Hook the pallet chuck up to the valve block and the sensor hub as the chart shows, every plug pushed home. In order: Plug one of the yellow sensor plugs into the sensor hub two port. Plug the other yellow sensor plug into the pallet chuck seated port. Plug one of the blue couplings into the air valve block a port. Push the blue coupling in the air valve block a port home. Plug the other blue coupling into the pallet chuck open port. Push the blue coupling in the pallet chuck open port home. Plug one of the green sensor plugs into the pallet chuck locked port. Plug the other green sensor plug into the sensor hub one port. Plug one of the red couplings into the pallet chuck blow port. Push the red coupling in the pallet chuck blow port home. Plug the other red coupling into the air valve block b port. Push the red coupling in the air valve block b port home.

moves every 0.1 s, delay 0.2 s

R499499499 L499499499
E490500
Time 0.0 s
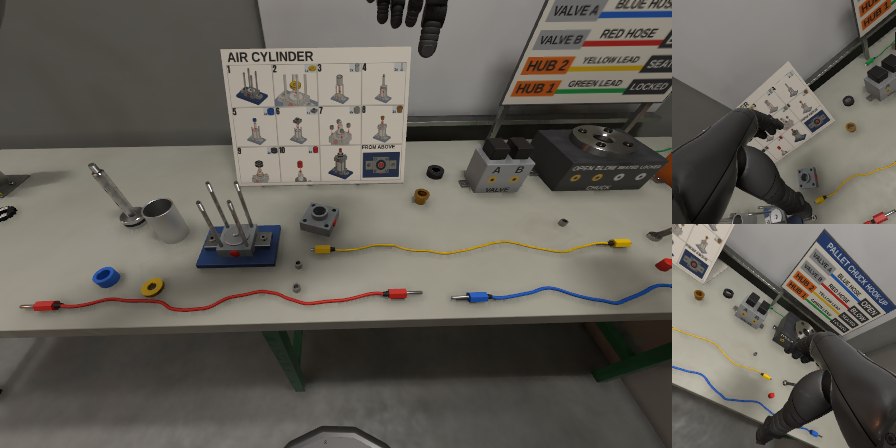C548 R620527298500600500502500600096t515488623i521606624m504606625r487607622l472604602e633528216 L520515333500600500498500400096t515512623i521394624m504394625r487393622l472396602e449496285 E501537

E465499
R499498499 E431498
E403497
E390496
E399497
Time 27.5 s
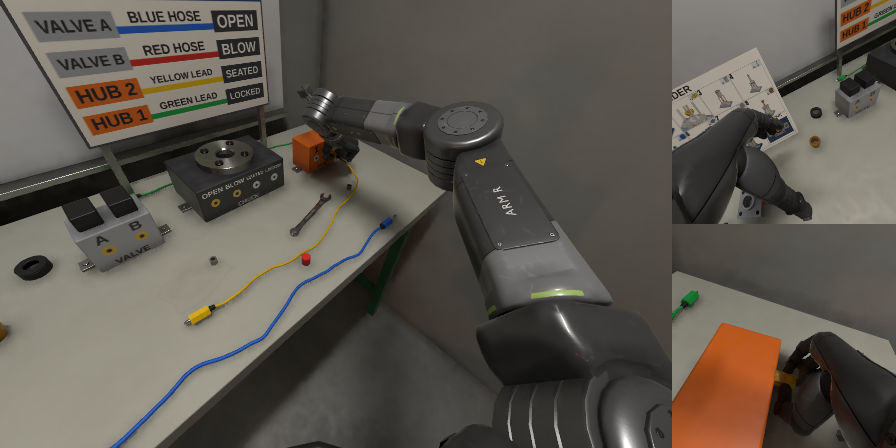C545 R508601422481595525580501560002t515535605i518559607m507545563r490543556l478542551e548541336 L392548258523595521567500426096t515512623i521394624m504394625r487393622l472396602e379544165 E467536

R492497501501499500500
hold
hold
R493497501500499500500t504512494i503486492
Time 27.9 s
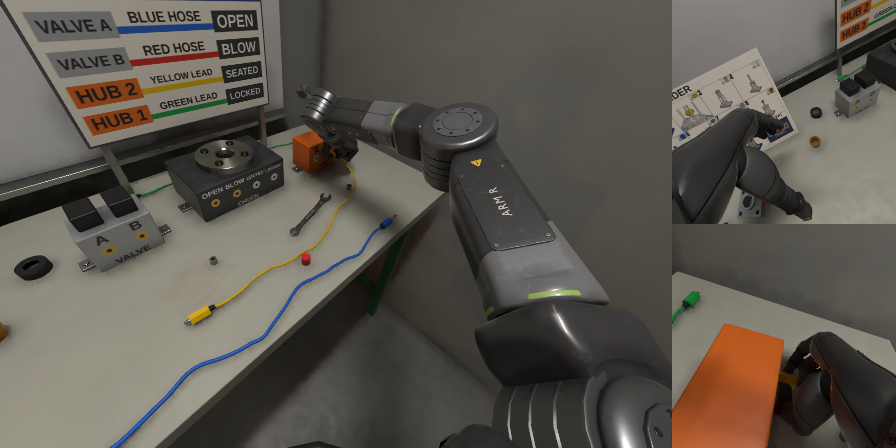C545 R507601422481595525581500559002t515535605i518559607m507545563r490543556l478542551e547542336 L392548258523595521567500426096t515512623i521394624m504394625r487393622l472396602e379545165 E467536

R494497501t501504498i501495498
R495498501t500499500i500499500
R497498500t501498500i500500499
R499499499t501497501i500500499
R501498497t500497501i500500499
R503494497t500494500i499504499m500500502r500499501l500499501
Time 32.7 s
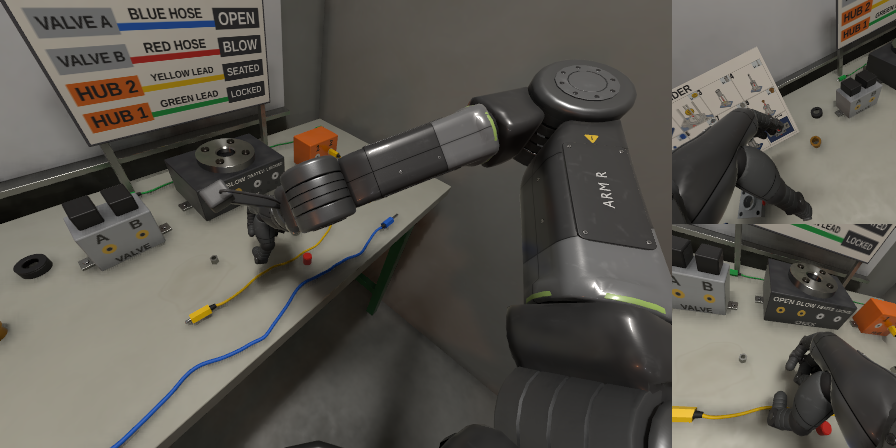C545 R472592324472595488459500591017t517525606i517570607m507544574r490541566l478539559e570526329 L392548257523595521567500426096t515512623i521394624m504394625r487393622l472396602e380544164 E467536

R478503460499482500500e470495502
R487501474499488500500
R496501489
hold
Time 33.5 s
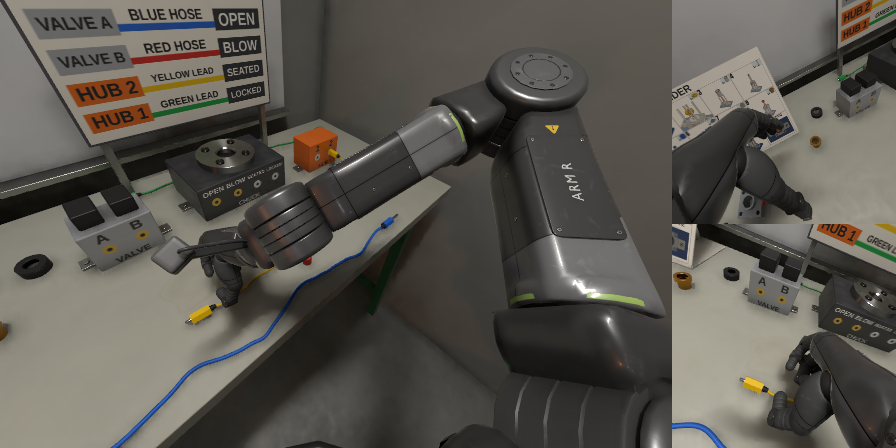C545 R462594307477595480436501577017t517525606i517570607m507544574r490541566l478539559e557525331 L392548258523595521567500426096t515512623i521394624m504394625r487393622l472396602e380544164 E467536

R501499501
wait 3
R495509494
R488519488501499500500
R485525485500498500500
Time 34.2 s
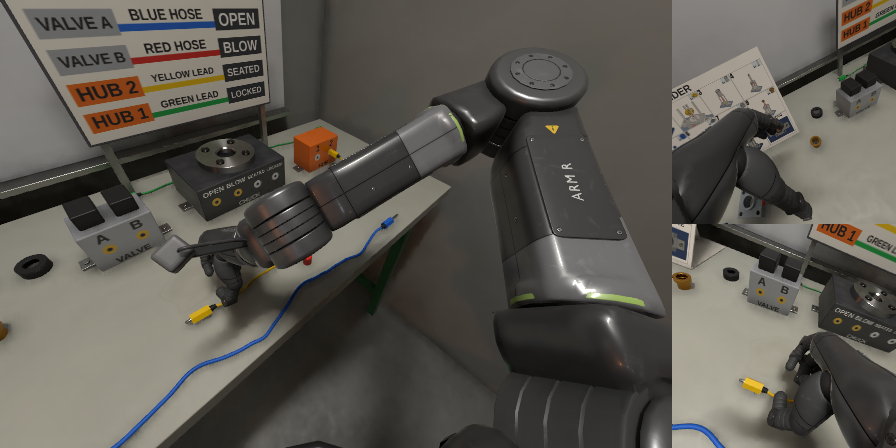C545 R462594307477595480436501577017t517525606i517570607m507544574r490541566l478539559e557525331 L392548258523595521567500426096t515512623i521394624m504394625r487393622l472396602e380544164 E467536

R488523488
R493520492500499501500
R498517495
R501515498
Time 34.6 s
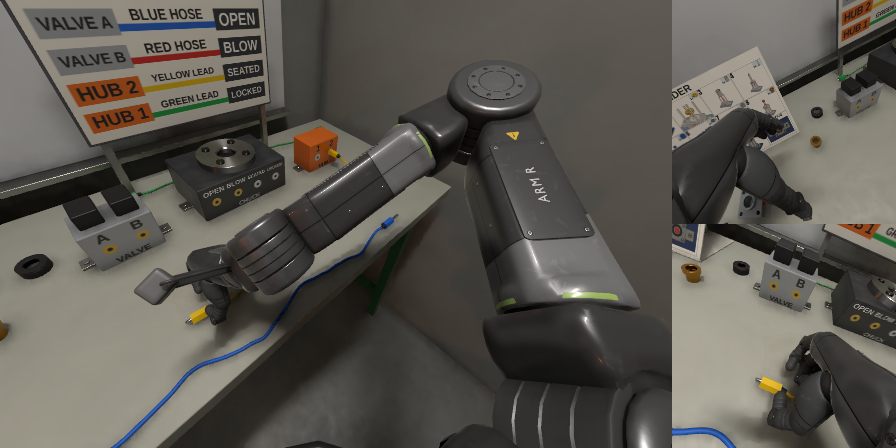C545 R457602303477595479435501576017t517525606i517570607m507544574r490541566l478539559e548530333 L392548258523595521567500426096t515512623i521394624m504394625r487393622l472396602e380544164 E467536

R501513500e496507502
R501508500
hold
hold
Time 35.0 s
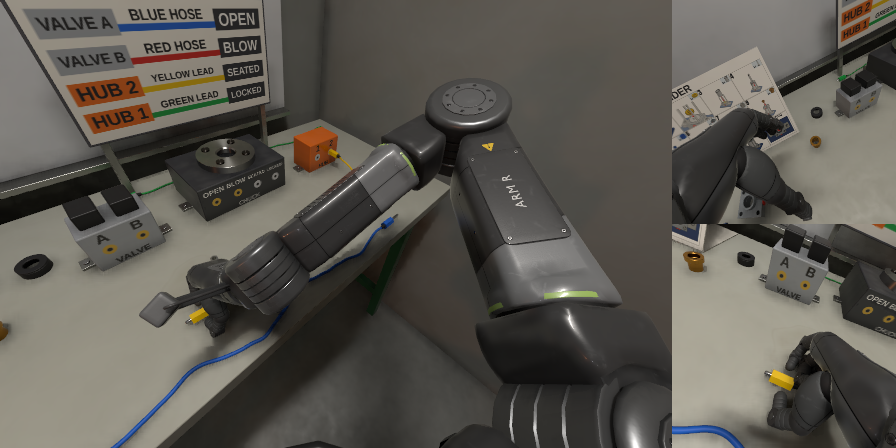C545 R456609302477595480435500576017t517525606i517570607m507544574r490541566l478539559e545535334 L392548258523595521567500426096t515512623i521394624m504394625r487393622l472396602e380544164 E467536

hold
Rt500499501
Rt500504501i500496501
hold
Ri500495501
Ri500495500
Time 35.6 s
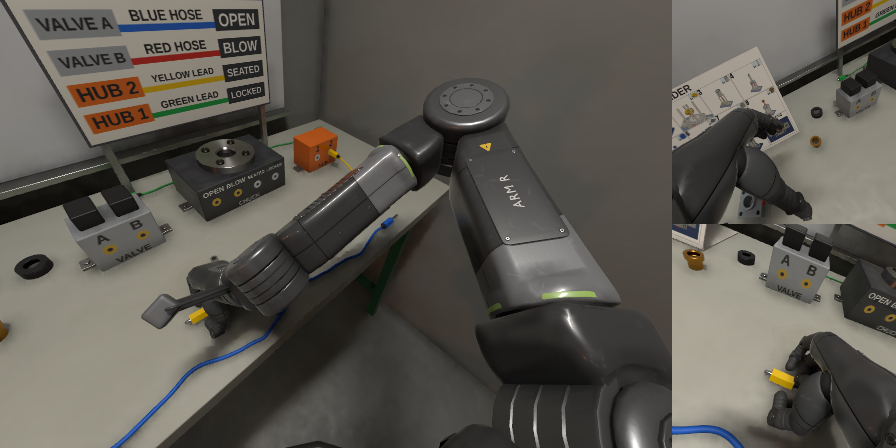C545 R456609302477595480435500576016t517525606i517569607m507544574r490541566l478539559e545534334 L392548258523595521567500426096t515512623i521394624m504394625r487393622l472396602e380544165 E467536

Rt500502500i501495500
Rt500502500i501495500
Rt500503500i501495500
Rt500504500i500498500
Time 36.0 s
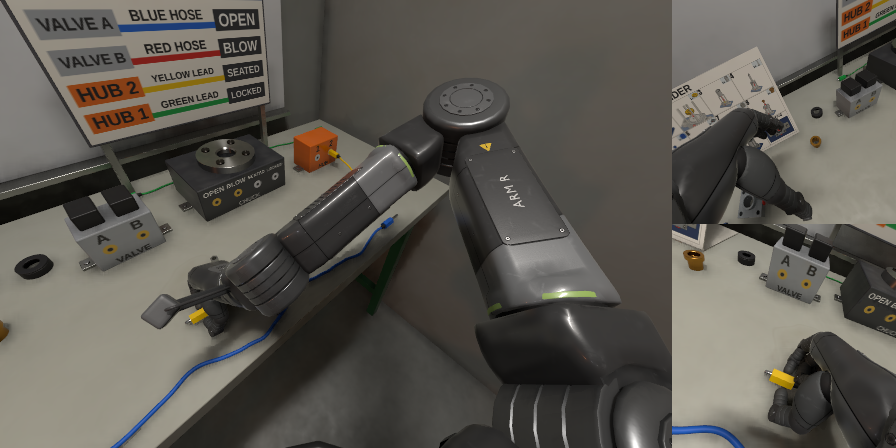C545 R456609302476595480435500576009t518529606i518562608m507544574r490541566l478539559e545534334 L392548258523595521567500426096t515512623i521394624m504394625r487393622l472396602e380544165 E467536

Rt500504499i500496498m500500499r500500499
Rt501510496i502491495m500500497r500500497l501500497
Rt501515492i503486491
Rt501514493m500500497r500500497
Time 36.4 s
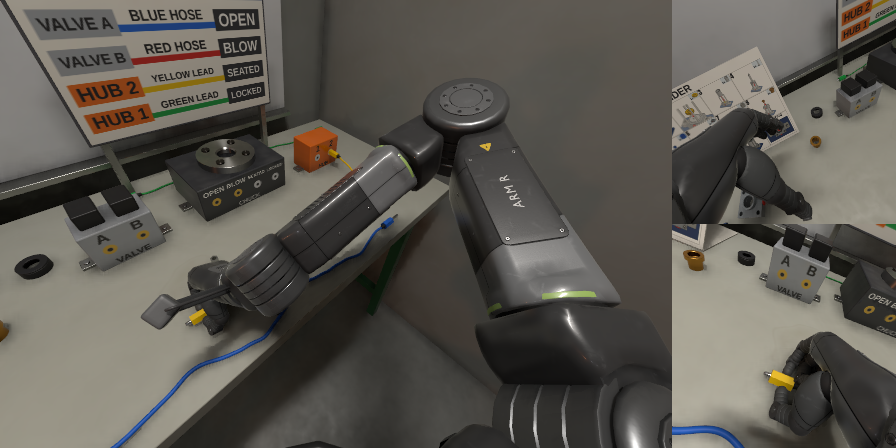C545 R456609302476595480435500576006t518531606i518560608m507544574r490541566l478539559e545534334 L392548258523595521567500426096t515512623i521394624m504394625r487393622l472396602e380544165 E467536

Rt501515493i502486493m500500497r500500497l500500498
Rm500500497l500500498
Rm500500497r500500497l501501498
Rm500500497l501501498
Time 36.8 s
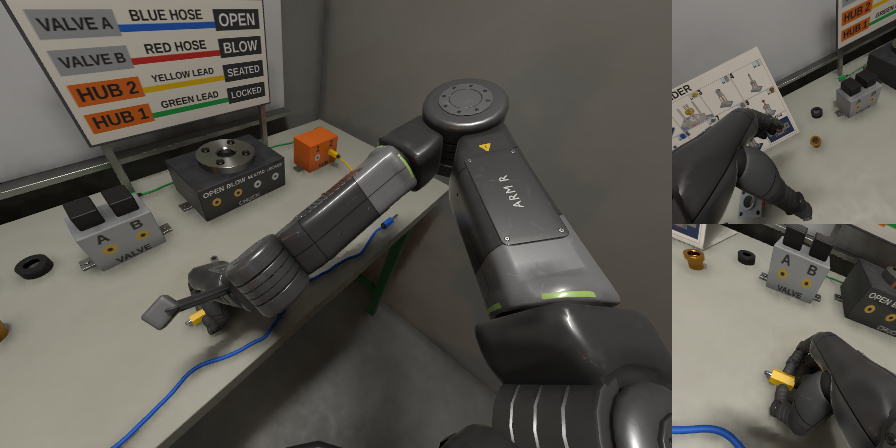C545 R456610302477595480435500576003t518533605i519558606m507544570r490540562l479539556e545534334 L392548258523595521567500426096t515512623i521394624m504394625r487393622l472396602e380544165 E467536

Rm500500497r500501497l500501498
R501500501
R501491501m500500497r499501498l500501498
R501479502
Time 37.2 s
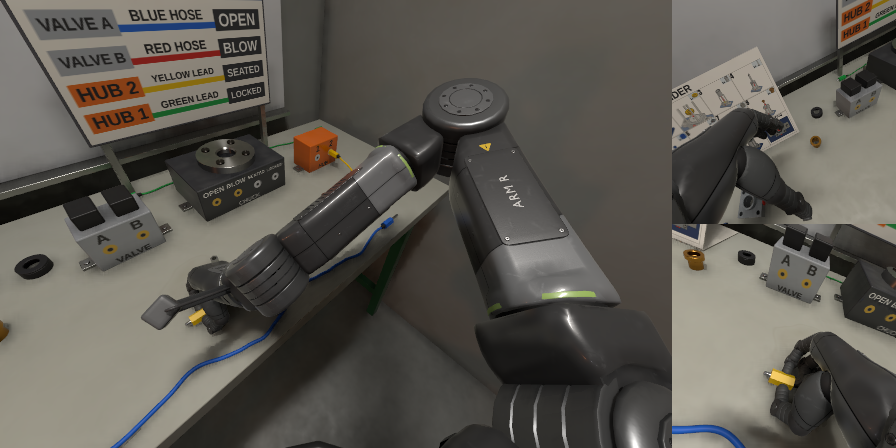C545 R456609302477595480435500576003t518533606i520558607m507544566r491541559l479540553e544534334 L392548258523595521567500426096t515512623i521394624m504394625r487393622l472396602e380544165 E467536

R502471507500503500500t502513492i501487493m500501498r499501499l500501499
R504470515500506500500t501508495i500491496r500501499l499501499
R506478528500512500500t501505497i498494498r500501499
R507484539500517500500r500501499
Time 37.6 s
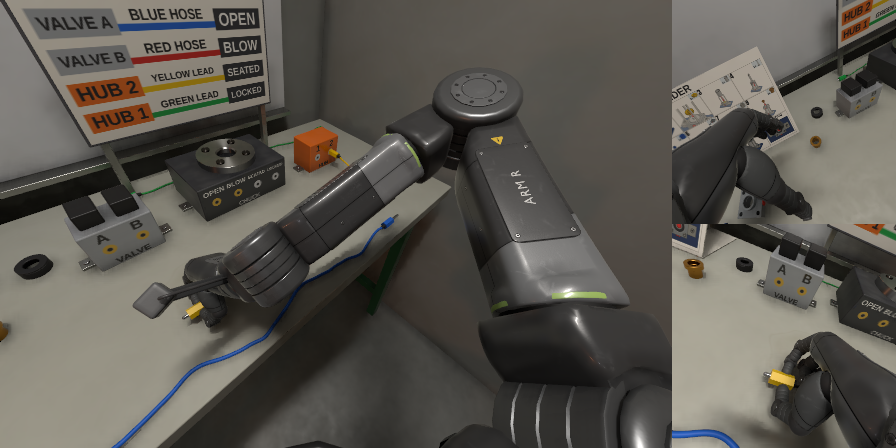C545 R456603302476595480436500576003t517533606i521558607m507544563r490542557l479542551e547530333 L392548258523595521567500426096t515512623i521394624m504394625r487393622l472396602e380544164 E467536

R507489546500520500500l501500500e512495498
R507490548500521500500t501506496e510494498
R509491547500521500500e508495498
R511492546501521500500
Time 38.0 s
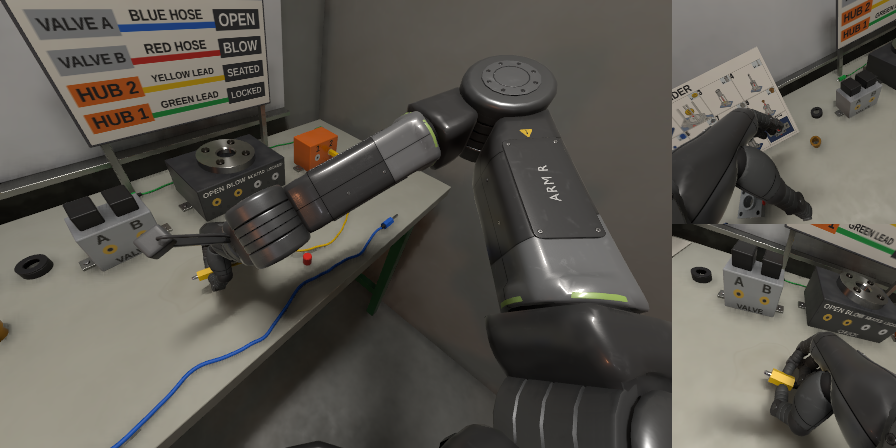C545 R458597316473595485452500588004t518533607i518559608m507545562r490543556l478542551e552527332 L392548258523595521567500426096t515512623i521394624m504394625r487393622l472396602e380544164 E467536

R512493541501520500500
R512496536501519500500
R512497529500520500500
R512498524500521500500
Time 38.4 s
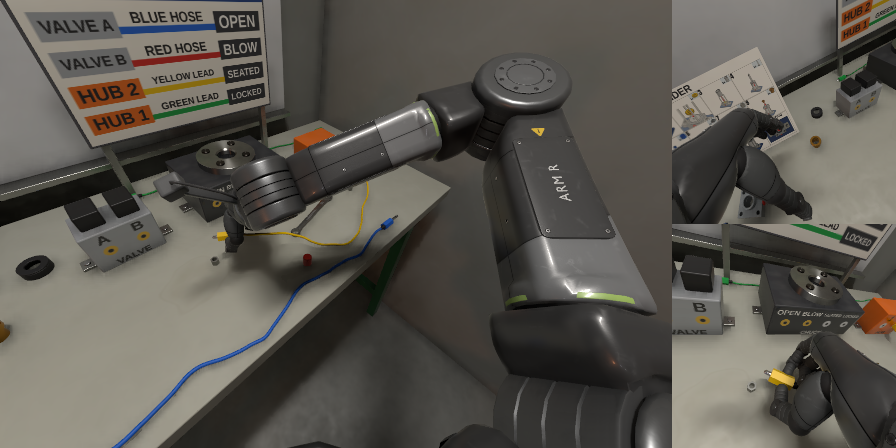C544 R461594334470595493477500597004t518533606i518559608m507545562r490543556l478542551e555526332 L392549258523595521567500426096t515512623i521394624m504394625r487393622l472396602e380545164 E467536

R512498521500521500500
R512499519501520500500
R513499520501521500500
R514500519500521500500e491497499
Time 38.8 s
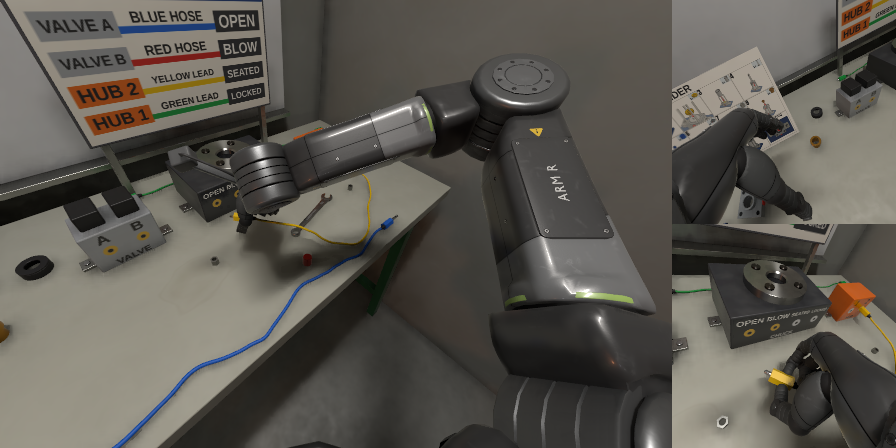C545 R465594345469595501504501600004t518533606i518559608m507545562r490543556l478542551e554526332 L392549258523595521567500426096t515512623i521394624m504394625r487393622l472396602e380545164 E467536

R514500520500521500500
R514500519500521499500
R514500520500521499500
R514501519500520500500
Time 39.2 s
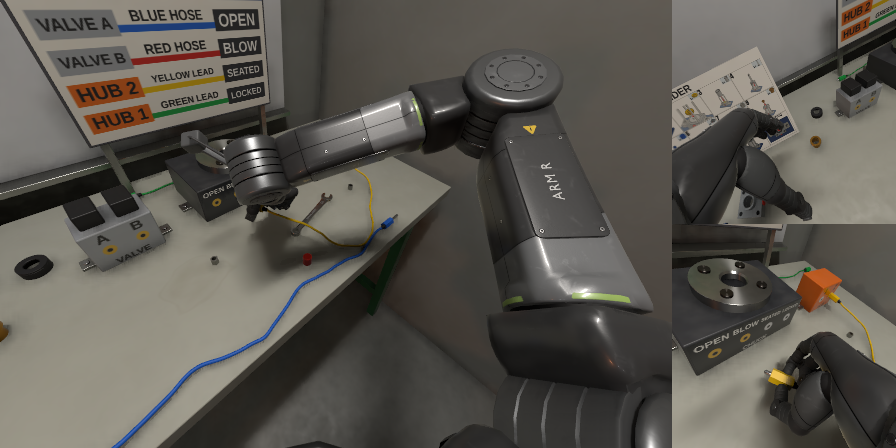C545 R470594352470595509531500595004t518533606i518559608m507545562r490543556l478542551e552525331 L392548258523595521567500426096t515512623i521394624m504394625r487393622l472396602e380544164 E467536

R513503518500520500500
R511507517501519500500
R507514516500515500500
R503519515500511500500
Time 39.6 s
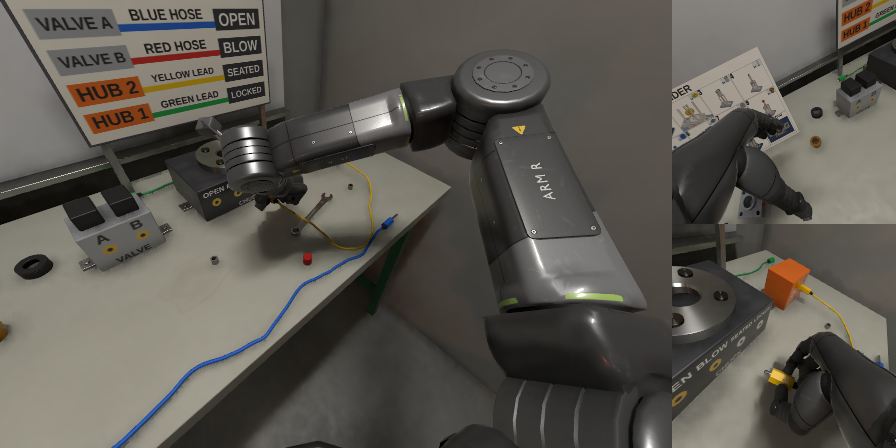C545 R475594360474595517556500583004t519533606i518559608m507545562r490543556l478542551e549526332 L392548257523595521567500426096t515512623i521394624m504394625r487393622l472396602e380544164 E467536

R502515510
R501507505
hold
hold
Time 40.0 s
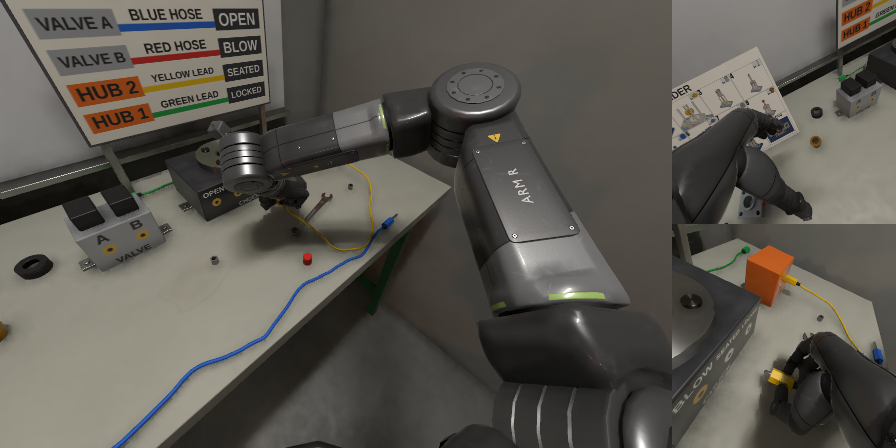C545 R477601366478595521569500573004t519533606i518559608m507545562r490543556l478542551e545530333 L392548257523595521567500426096t515512623i521394624m504394625r487393622l472396602e380544164 E467536

hold
R493499506t500507496i502492497
R485498513501501500500t500508495i502491496
R480498518
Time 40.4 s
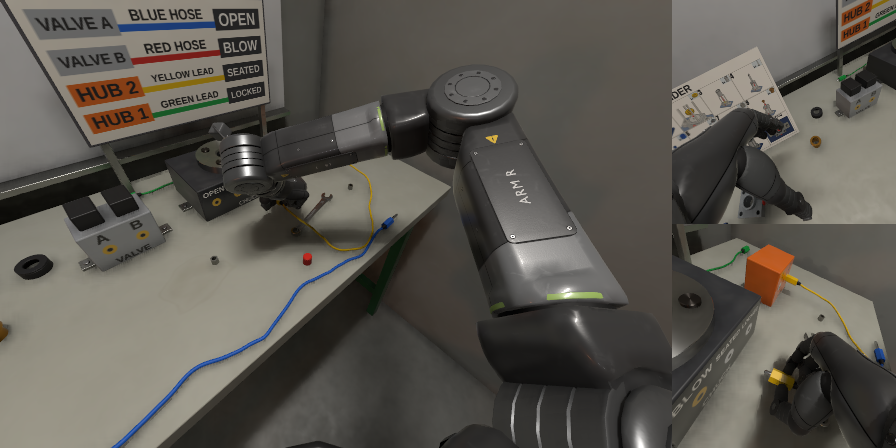C545 R477601366478595521569500573004t519533606i518559608m507545562r490543556l478542551e544531333 L392548257523595521567500426096t515512623i521394624m504394625r487393622l472396602e380544164 E467536

R481498517501501501500
R486499514500501501500
R491498509
R494498505500502501500
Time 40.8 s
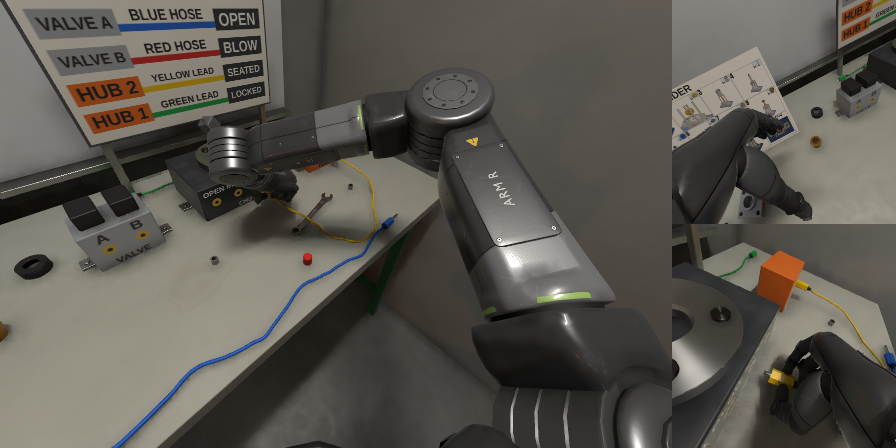C545 R470601372478595522569500572004t518533606i519559608m507545562r490543556l478542551e538532332 L392548257523595521567500426096t515512623i521394624m504394625r487393622l472396602e380544164 E467536

R496498503501503501500
R495498503501504500500t501508495i501490495
R495499503500504500500t502510494i502488494
R494499503500504500500t502512493i502486493
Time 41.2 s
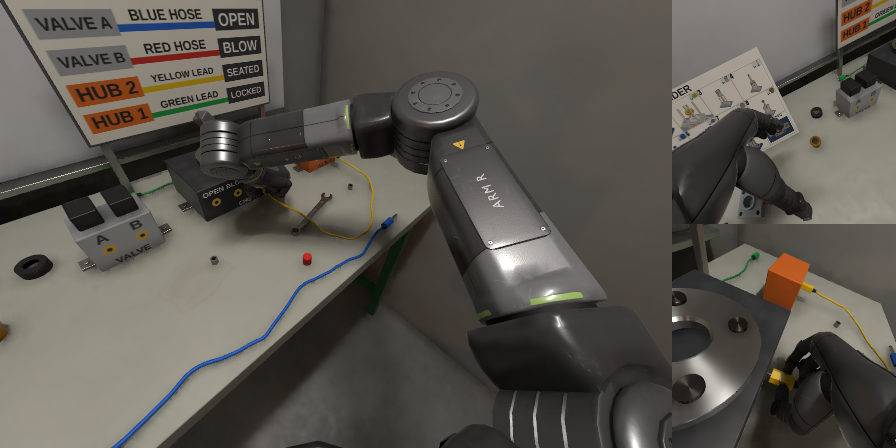C545 R467600375478595522571500570004t517533606i519559608m507545562r490543556l478542551e534533332 L392548257523595521567500426096t515512623i521394624m504394625r487393622l472396602e380544164 E467536

R494498504500503501500t502514492i502485492
R493498505500502500500t503515492i500483490
R492497504t505516492i498481488
hold
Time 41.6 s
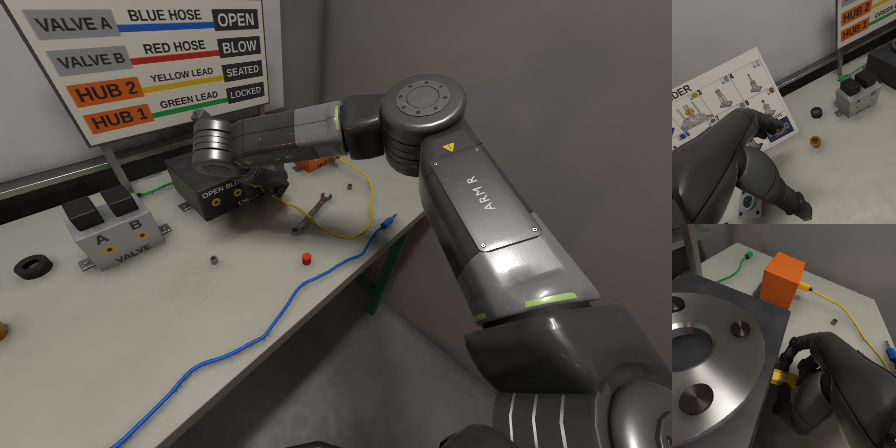C545 R466601376480595524575500566002t516535604i524559608m507545562r490543556l478542551e530534332 L392548258523595521567500426096t515512623i521394624m504394625r487393622l472396602e380544164 E467536

R495498503i504481488
Rt508515492
Rt506515492
hold
R496499502
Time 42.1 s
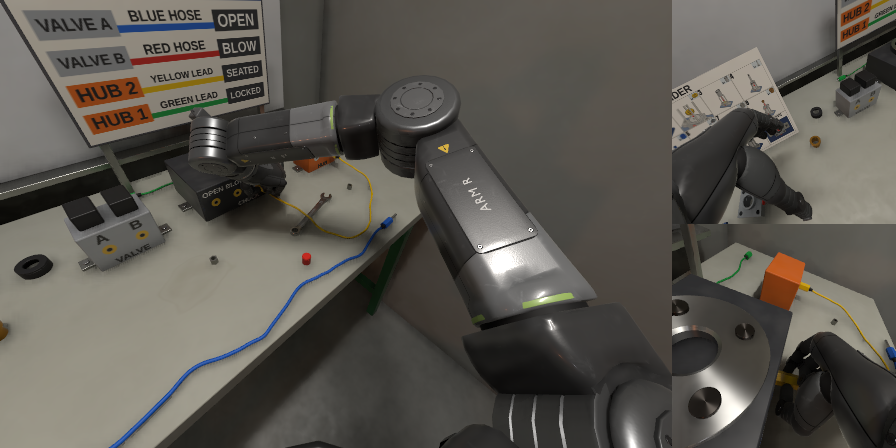C545 R465601377480595524576500565001t513536604i518559608m507545562r490543556l478542551e529535332 L392548258523595521567500426096t515512623i521394624m504394625r487393622l472396602e379544165 E467536

R498499500500498501500
R500499499500496501500
R501499498500495500500
R501499498
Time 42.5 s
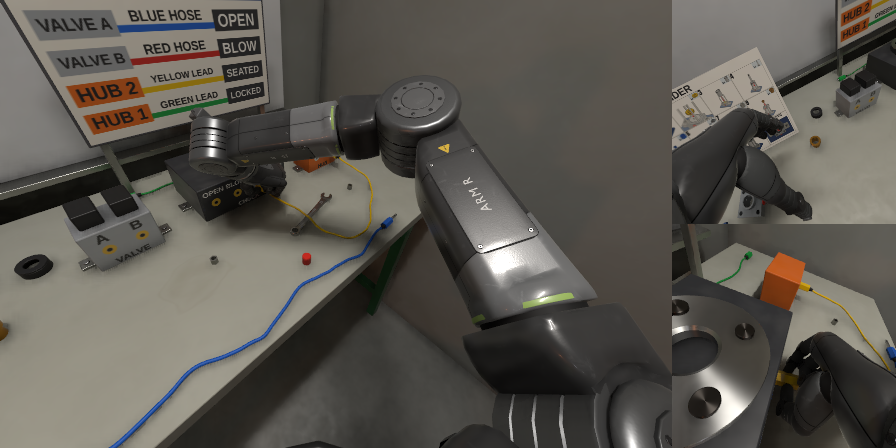C545 R465601377479595524576500565001t513536604i518559608m507545562r490543556l478542551e529535332 L392548258523595521567500426096t515512623i521394624m504394625r487393622l472396602e379544165 E467536

R499499499500500500500
R498498501500502500500
R496498502500503500500
R495498503500503500500
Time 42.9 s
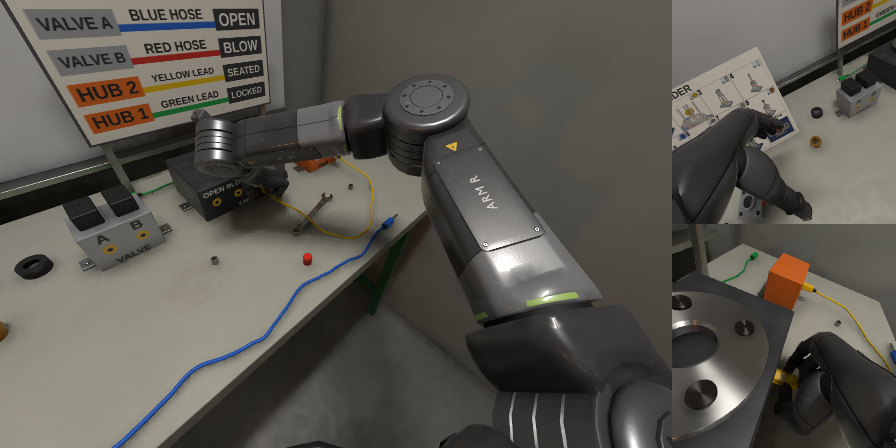C545 R466601376478595523573500568002t515535604i518559608m507545562r490543556l478542551e532534332 L392548258523595521567500426096t515512623i521394624m504394625r487393622l472396602e380544164 E467536

R493498504500503500500
R493498504501503500500
hold
hold
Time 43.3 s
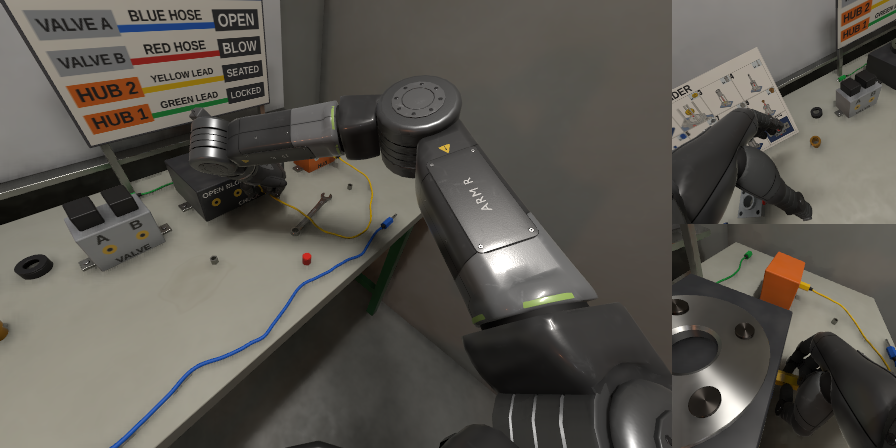C545 R465601377480595524576500565001t513536604i518559608m507545562r490543556l478542551e529535332 L392548258523595521567500426096t515512623i521394624m504394625r487393622l472396602e379544165 E467536

hold
R497499502500498500500
R498499501500496500500
R500499500500495500500
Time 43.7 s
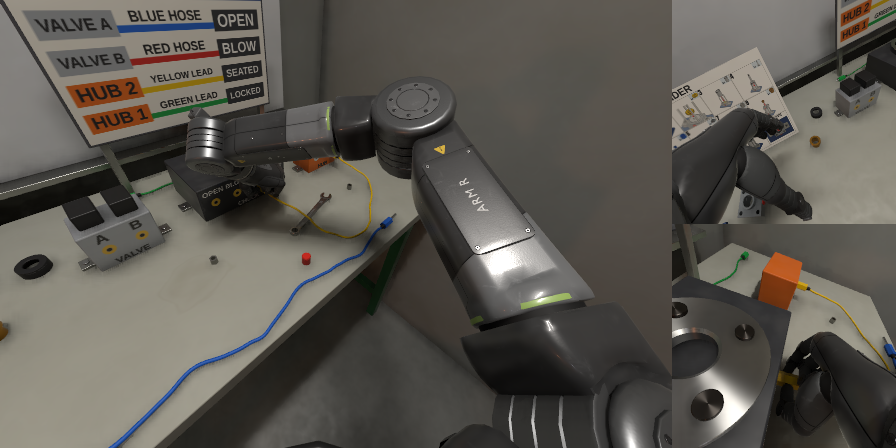C545 R465601377480595525578500563001t513536604i518559608m507545562r490543556l478542551e528535332 L392548258523595521567500426096t515512623i521394624m504394625r487393622l472396602e379544165 E467536

R501499499500496500500
R501499498500496500500
R501499498
R500498499499499500500
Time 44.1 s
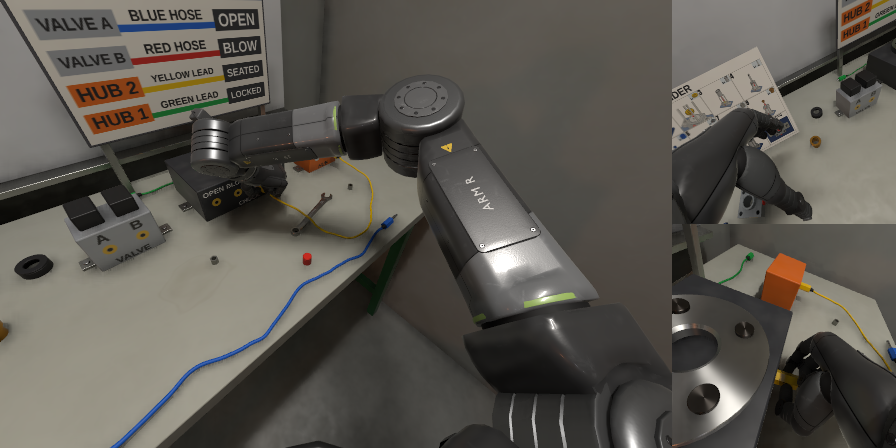C545 R466601376479595524575500566002t514535604i518559608m507545562r490543556l478542551e531534332 L392548258523595521567500426096t515512623i521394624m504394625r487393622l472396602e380544164 E467536

R498498501499502500500
R496498502500503500500
R495498503501503500500
R494498503500503500500
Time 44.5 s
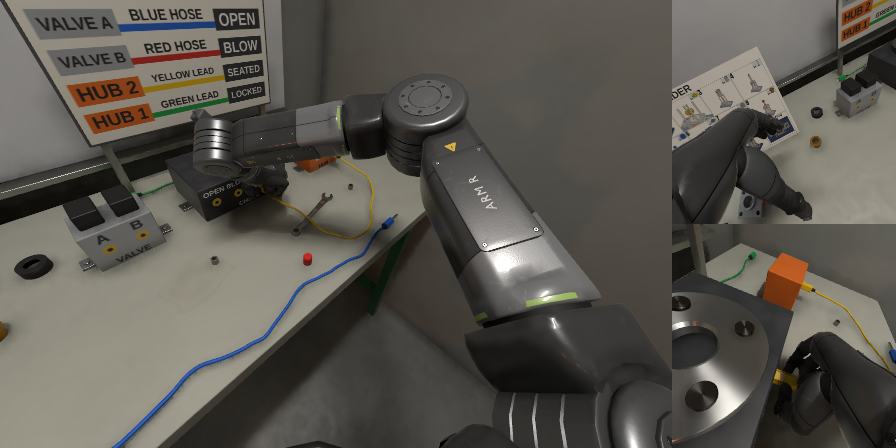C545 R466601376479595523574500567002t515535605i518559608m507545562r490543556l478542551e531534332 L392548257523595521567500426096t515512623i521394624m504394625r487393622l472396602e380544164 E467536

R494498504500503500500
R494498504
hold
hold
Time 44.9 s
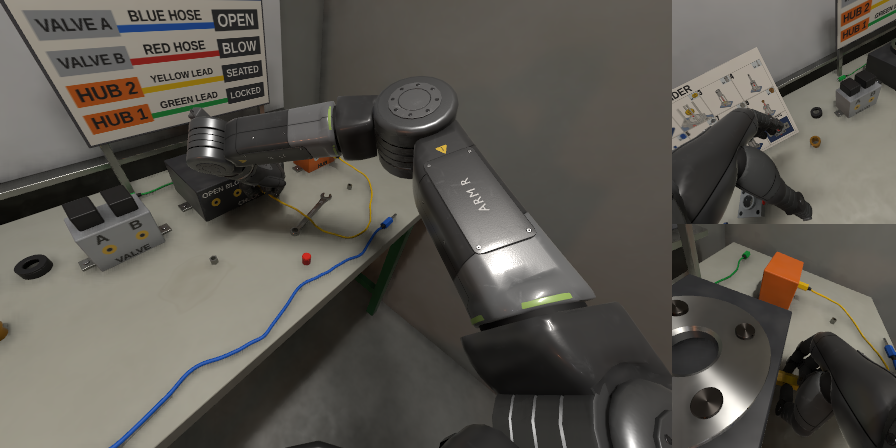C545 R465601377481595524577500563001t513536604i518559608m507545562r490543556l478542551e528535332 L392548258523595521567500426096t515512623i521394624m504394625r487393622l472396602e379544165 E467536

hold
hold
Rt506515493i504482488
R497498501t503507497i502490495
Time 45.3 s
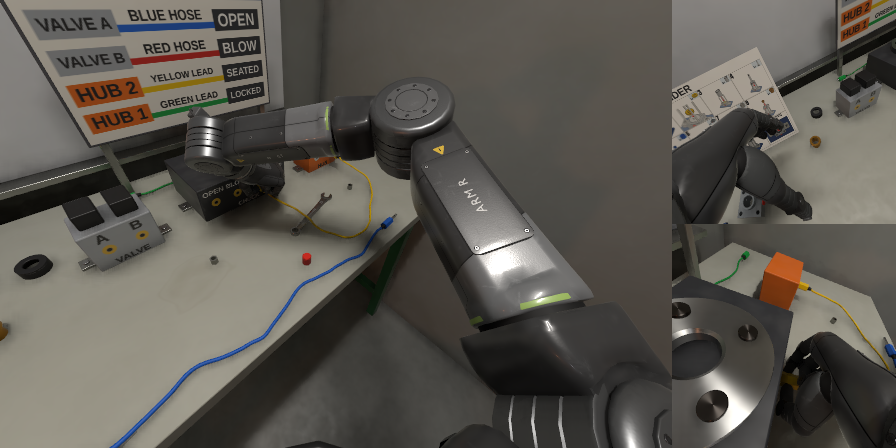C545 R465601377481595525578500563001t513536604i518559608m507545562r490543556l478542551e527535331 L392548258523595521567500426096t515512623i521394624m504394625r487393622l472396602e380544165 E467536

R498498501t500500499i500499500
Rt500499500i500501500
R499498500t500498500
R501499499t500497500i500500499
R503498497t500496501i500501499
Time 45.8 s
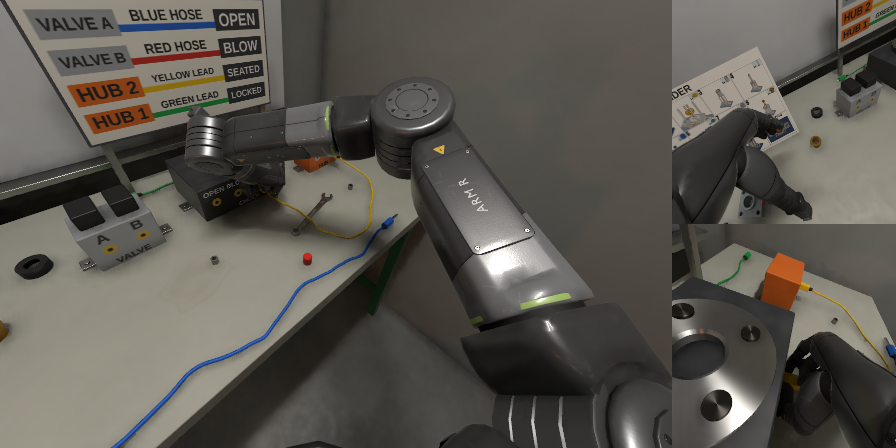C545 R464600377480595525578500563004t512535604i518562609m507545562r490543556l478542551e528535331 L392548258523595521567500426096t515512623i521394624m504394625r487393622l472396602e380544164 E467536

R504494497t501491502i499508498m500499505r500499502l500500502
R505489497t503493502i499509498m500499506r500498506l501498505
R506483496t504495501i500506499m500500506r500499504l501497506e506487498
R509478493i500501500m499500506r500499502l500499503
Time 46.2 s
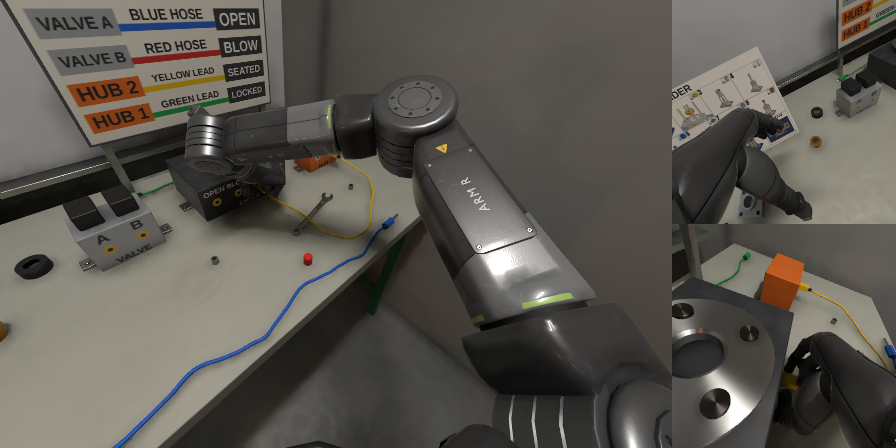C545 R465599376480595525577500563013t513527606i517567608m507544565r490542557l478542552e529535331 L392548257523595521567500426096t515512623i521394624m504394625r487393622l472396602e380544164 E467536

R516472487i500499501m499500505r500498503l500500502
R523469481t501500500m500499504r500498504l500500502
R526470479i500499500
R523475481m500500501r500500502
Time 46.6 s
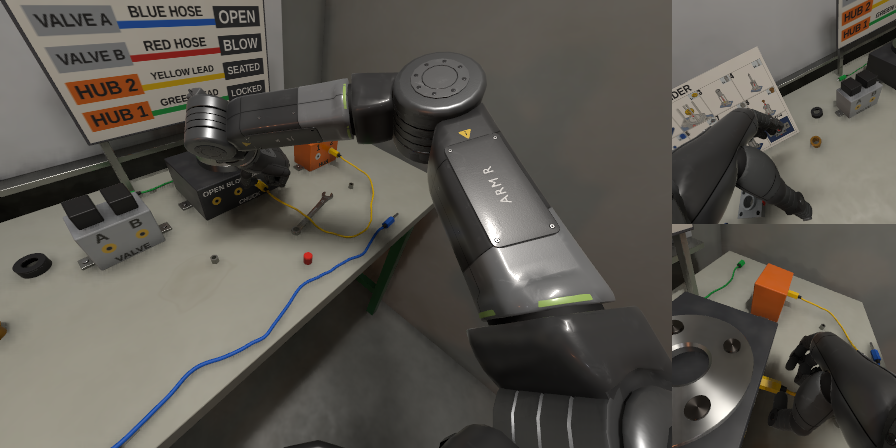C545 R469590373480595525578500563018t516524606i517570608m506544573r490540562l478540557e533528330 L392548257523595521567500426096t515512623i521394624m504394625r487393622l472396602e380544164 E467536

R515484488r500501501l500500501
Rr500501501
Rr500501501
Rl501499501
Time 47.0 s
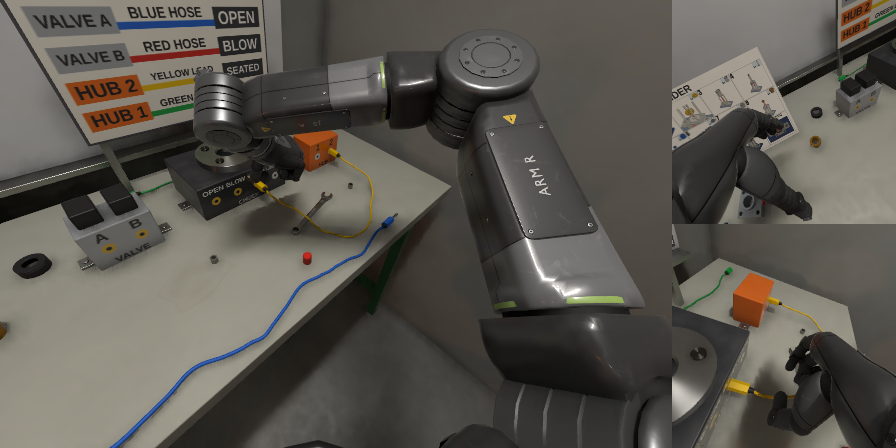C545 R476582367480595525577500563017t517525606i517570607m506544574r490540565l478540559e542522330 L392548257523595521567500426096t515512623i521394624m504394625r487393622l472396602e380544164 E467536

hold
B498499504
B492497516
B483494533
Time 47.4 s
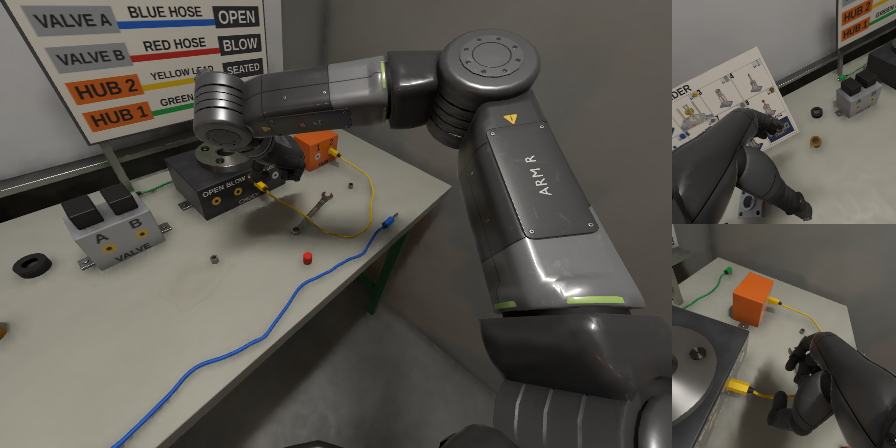C545 R476582367480595525578500563017t517525606i517570607m506544574r490540566l479539560e542522330 L392548257523595521567500426096t515512623i521394624m504394625r487393622l472396602e380544164 E467536

B475491550
B470488562
R502498498 B467486568
B467486568
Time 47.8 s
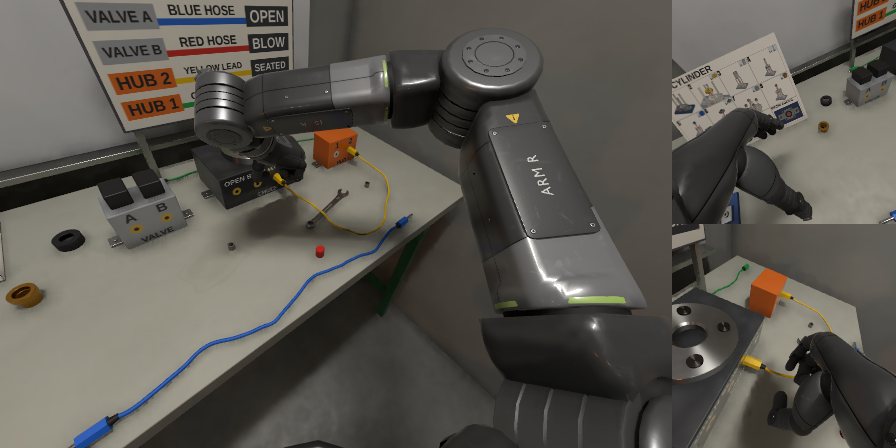C545 R477582366481595524577500563017t517525606i517570607m506544574r490540566l479539560e545522329 L393548257523595521567500426096t515512623i521394624m504394625r487393622l472396602e378544168 E467536

B469487564
B474490553
B481493538
B490496521
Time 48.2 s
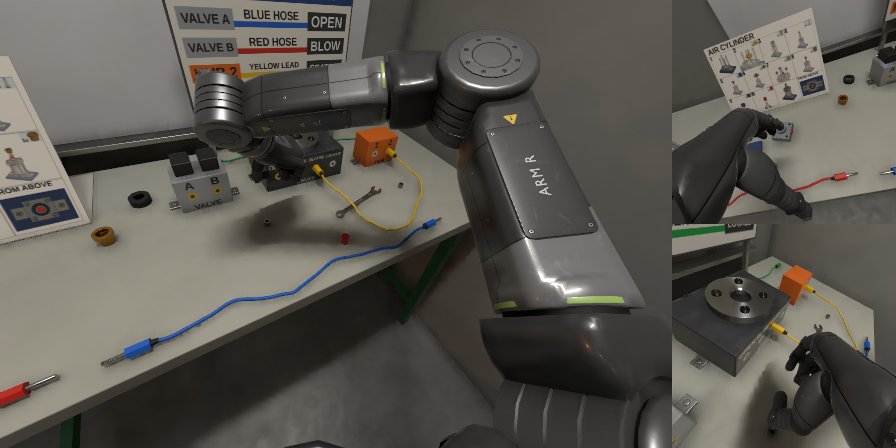C545 R476582367480595525578500563017t517525606i517570607m506544574r490540566l479539560e543522331 L392547257523595521567500426096t515512623i521394624m504394625r487393622l472396602e378544168 E467536

hold
hold
hold
hold
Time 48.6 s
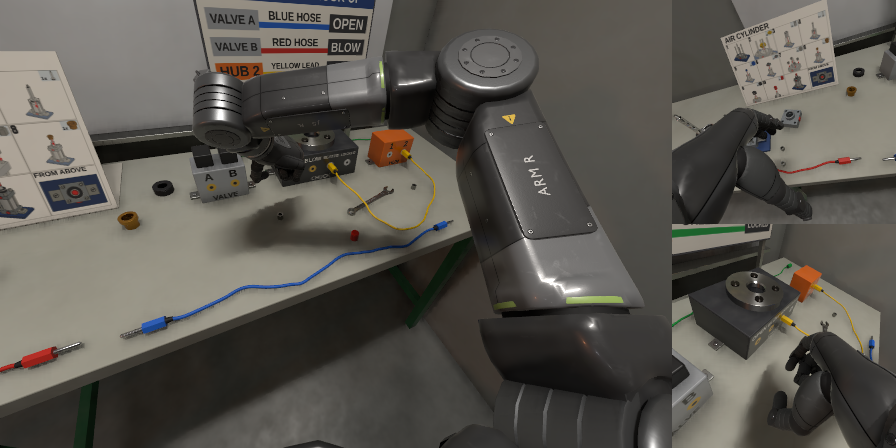C545 R476582367481595525578499563017t517525606i517570607m506544574r490540566l479539560e542522330 L392548257523595521567500426096t515512623i521394624m504394625r487393622l472396602e380544164 E467536

hold
R497500486500493500500
R492504474500485500500
R488505466500480500500
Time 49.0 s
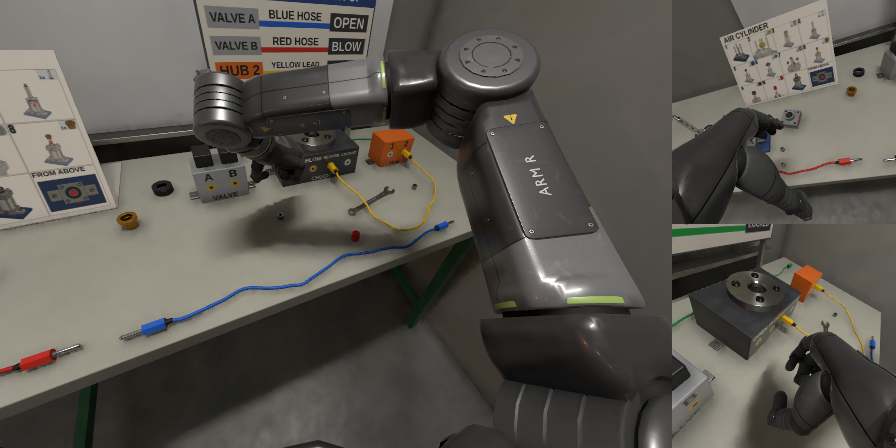C545 R476582366480595525577500563017t517525606i517570607m506544574r490540566l479539560e542522330 L392548257523595521567500426096t515512623i521394624m504394625r487393622l472396602e380544164 E467536

R488505465500480500500 L501499500
R488505464500480500500
R488505464500480501500
R488505465500479501500
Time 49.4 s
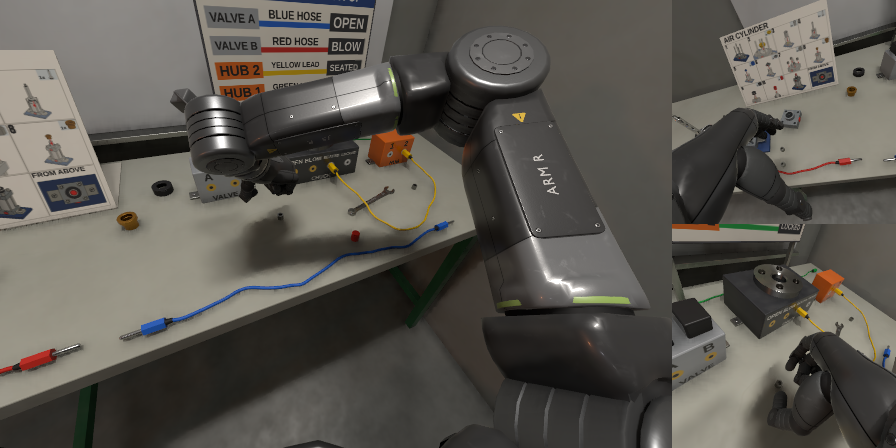C545 R471585354475595519559499581017t517525606i517570607m506544574r490540566l479539560e544521329 L392548257523595521567500426096t515512623i521394624m504394625r487393622l472396602e380544164 E467536

R488505465499479500500
R488505465499480500500
R487505465499480500500
R487505465500479500500e495499499
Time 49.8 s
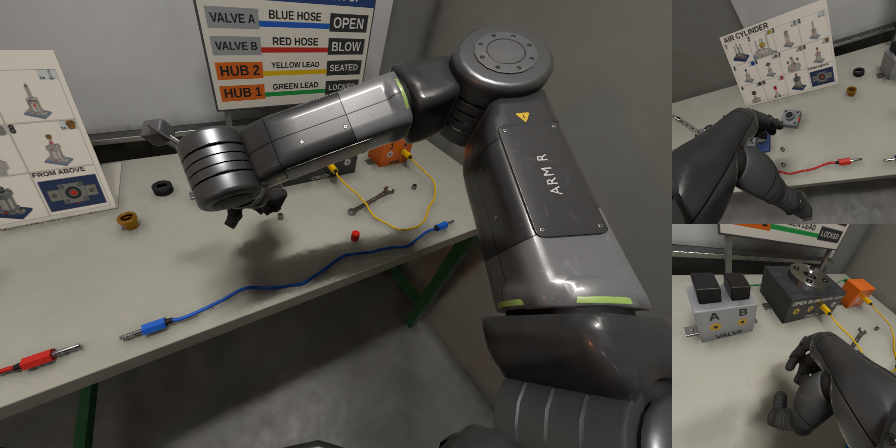C545 R466587340471595512535499594017t517525606i517570607m506544574r490540566l479539560e545521329 L392548257523595521567500426096t515512623i521394624m504394625r487393622l472396602e380544164 E467536

R487505465500479500500e494499499
R488505465500480500500e492497498
R488505465500480501500
R488505465500480501500
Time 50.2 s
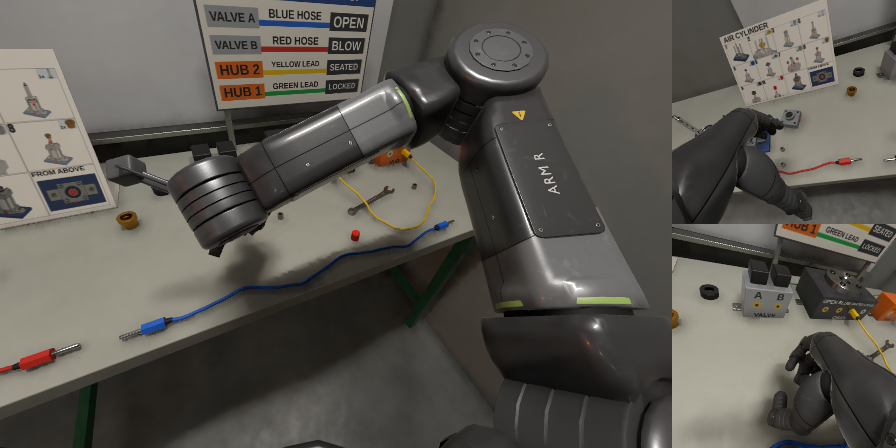C545 R460589326469595503508499600017t517525606i517570607m506544574r490540566l479539560e543521329 L392547257523595521567500426096t515512623i521394624m504394625r487393622l472396602e380544164 E467536

R487505465499479500500
R487504465499480500500
R487504465500480500500
R487505465500480500500
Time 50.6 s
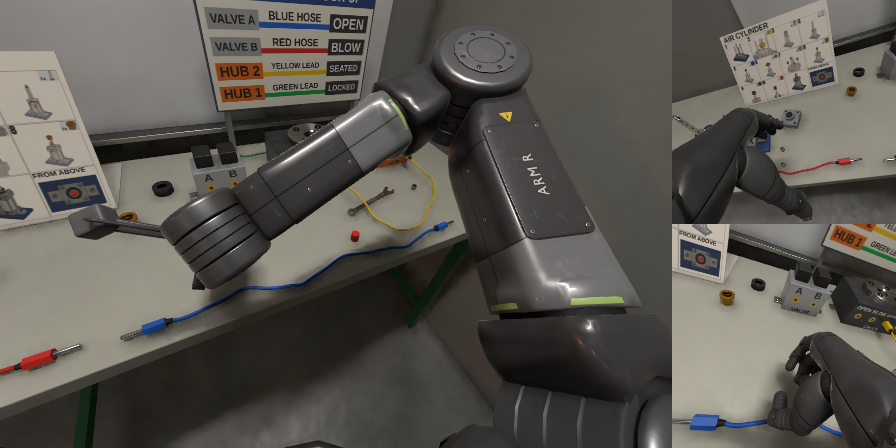C545 R455592313470595495481500598017t517525606i517570607m506544574r490540566l479539560e539521329 L392548257523595521567500426096t515512623i521394624m504394625r487393622l472396602e380544165 E467536

R488504469500482500500
R493502479499488501500
hold
hold
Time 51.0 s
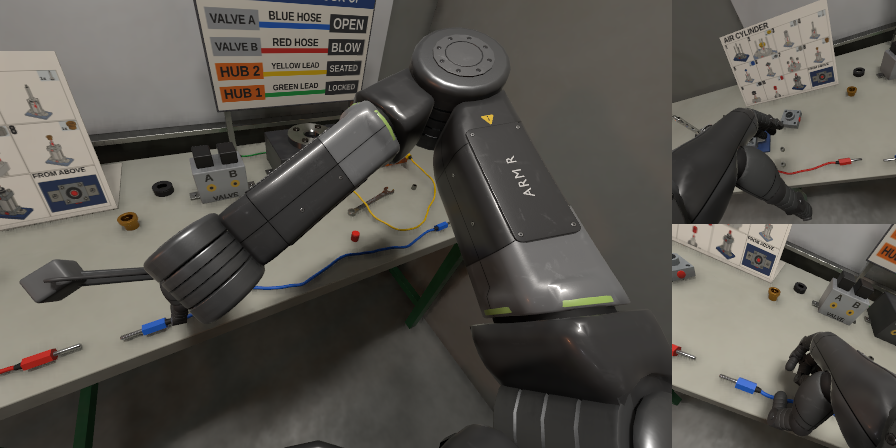C545 R450594300472595488458500591017t517525606i517570607m506544574r490540566l479539560e534522329 L392548257523595521567500426096t515512623i521394624m504394625r487393622l472396602e380544165 E467536

R501499500500500500500
hold
R501499500
R496504498
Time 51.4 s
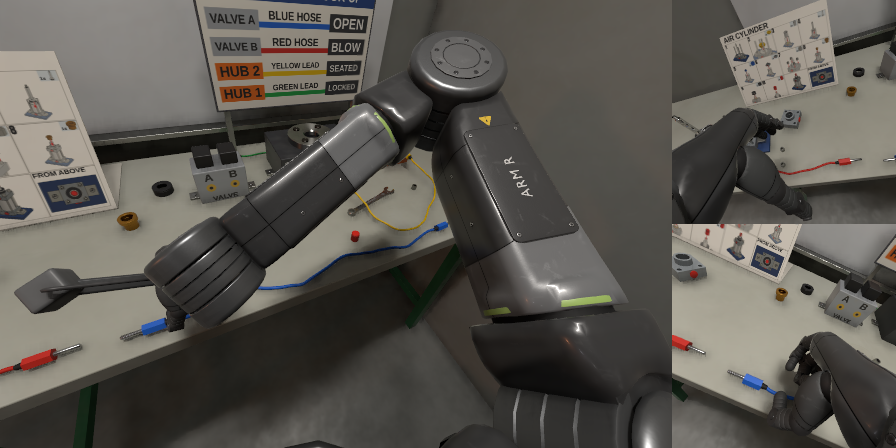C545 R449594298472595486456500590017t517525606i517570607m506544574r490540566l479539560e533523329 L392548258523595521567500426096t515512623i521394624m504394625r487393622l472396602e380544165 E467536

R487513495
R480522492500499500500
R479524492e471513496
R484522493
